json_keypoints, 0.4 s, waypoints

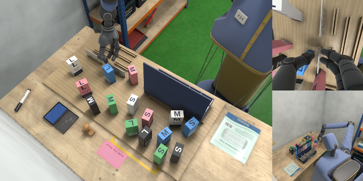R 718 -370 1010, 20 6 -98, -94 -26 -21, 15, tips 0 -20 177, 15 18 178, -15 18 178. Base. Camera 1016 328 1916, -28 -43 -86, -80 60 -5
{"arm": {"points": [694.6, -377.1, 1127.1, 734.9, -365.3, 1013.3, 701.5, -374.5, 1006.1], "thumb": [0.0, -19.9, 176.5], "index": [15.2, 18.1, 177.7], "middle": [-15.2, 17.9, 178.1]}, "base": [0.0, 0.0, 0.000]}

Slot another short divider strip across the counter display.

{"arm": {"points": [693.6, -376.4, 1120.0, 734.5, -364.5, 1006.4, 701.5, -373.9, 999.0], "index": [15.2, 17.4, 177.8], "middle": [-15.2, 18.0, 178.1]}}
